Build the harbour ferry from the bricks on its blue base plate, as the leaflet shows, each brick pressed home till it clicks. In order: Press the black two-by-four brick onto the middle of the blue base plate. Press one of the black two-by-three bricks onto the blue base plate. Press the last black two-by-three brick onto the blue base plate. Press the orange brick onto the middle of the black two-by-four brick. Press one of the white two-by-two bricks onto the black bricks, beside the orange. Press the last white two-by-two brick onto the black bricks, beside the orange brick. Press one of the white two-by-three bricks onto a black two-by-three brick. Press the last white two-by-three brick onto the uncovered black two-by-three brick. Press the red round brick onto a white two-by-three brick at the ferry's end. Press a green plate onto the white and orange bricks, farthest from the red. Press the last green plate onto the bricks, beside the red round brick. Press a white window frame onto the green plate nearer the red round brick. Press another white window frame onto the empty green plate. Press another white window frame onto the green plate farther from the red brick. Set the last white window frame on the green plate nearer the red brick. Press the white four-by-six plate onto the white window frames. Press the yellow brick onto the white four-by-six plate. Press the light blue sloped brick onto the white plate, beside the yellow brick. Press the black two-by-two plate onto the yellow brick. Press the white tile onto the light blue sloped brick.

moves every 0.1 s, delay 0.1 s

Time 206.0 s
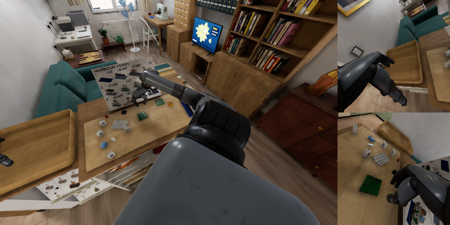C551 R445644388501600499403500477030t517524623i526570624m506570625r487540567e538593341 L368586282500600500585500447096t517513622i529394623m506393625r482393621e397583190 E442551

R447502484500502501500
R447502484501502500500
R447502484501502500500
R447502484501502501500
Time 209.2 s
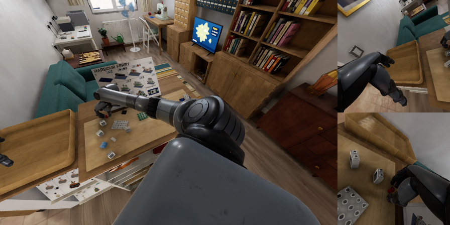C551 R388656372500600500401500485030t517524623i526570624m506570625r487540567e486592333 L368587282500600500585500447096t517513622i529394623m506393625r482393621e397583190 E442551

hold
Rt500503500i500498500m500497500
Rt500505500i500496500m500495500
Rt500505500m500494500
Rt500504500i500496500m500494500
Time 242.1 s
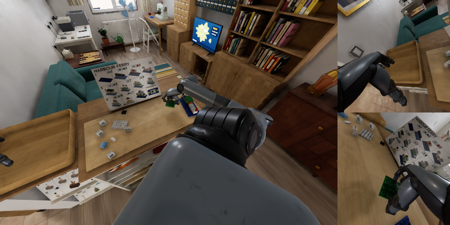C551 R504644392500600500407499537029t517515608i527578609m506544566r487542558e578589313 L368586282500600500585500447096t517513622i529394623m506393625r482393621e397583190 E442551

R551492504500478500500
R551492501500478500500
R551494498499478500500
R548496497499478499500
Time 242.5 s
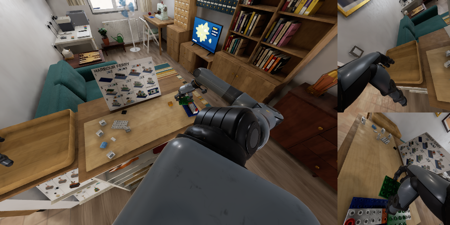C551 R525640394499600501400499505029t517515608i527578609m506544566r487542558e582583313 L368586282500600500585500447096t517513622i529394623m506393625r482393621e397583190 E442551

R537504496499483499500
R523512497498490499500
R511515498498495499500
R503513499
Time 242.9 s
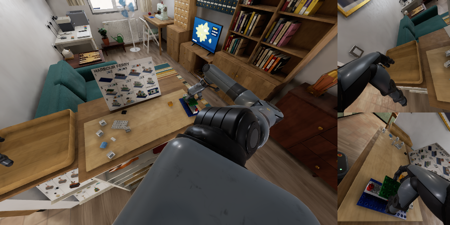C551 R539642393499600500401499484029t517515608i527578609m506544566r487542558e582581315 L368586282500600500585500447096t517513622i529394623m506393625r482393621e397583190 E442551

R500508499
hold
hold
hold
hold
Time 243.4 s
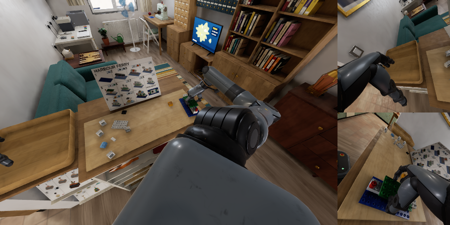C551 R539644392499600499401499483029t517515608i527578609m506544566r487542558e581582316 L368586282500600500585500447096t517513622i529394623m506393625r482393621e397583191 E442551

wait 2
R501505499500501500500
R501510499
R501510500501501500500
R500506501
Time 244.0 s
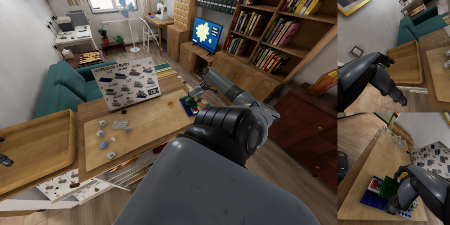C551 R540647392499600499401499484029t517515608i527578609m506544566r487542558e581583315 L368586282500600500585500447096t517513622i529394623m506393625r482393621e397583191 E442551

R500503501
R501501502
R500501503
R499501502
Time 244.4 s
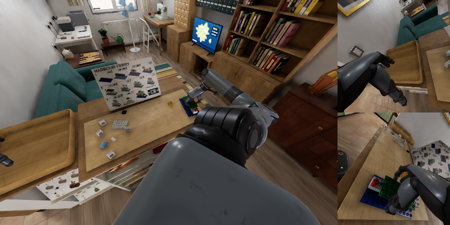C551 R540648393499600500401499484029t517515608i527578609m506544566r487542558e580584316 L368586282500600500585500447096t517513622i529394623m506393625r482393621e397583191 E442551

R498501500
R499501498
hold
R501501498
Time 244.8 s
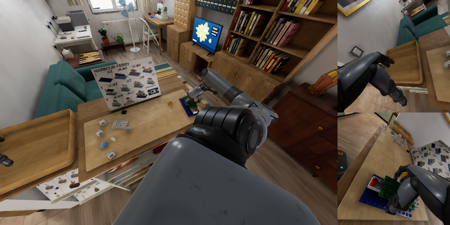C551 R539648393499600500401500484029t517515608i527578609m506544566r487542558e580584316 L368586282500600500585500447096t517513622i529394623m506393625r482393621e397583190 E442551

R501501499
R501501501
hold
hold
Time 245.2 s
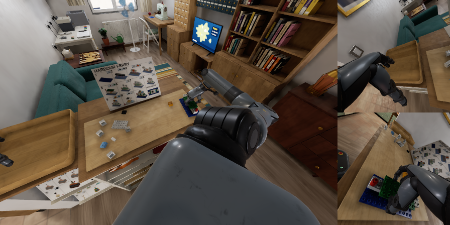C551 R539648393499600500401499484029t517515608i527579609m506544566r487542558e580584316 L368586282500600500585500447096t517513622i529394623m506393625r482393621e397583191 E442551

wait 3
R500504500500500499500
R500507500
R500511500500500499500
R501515500500500498500
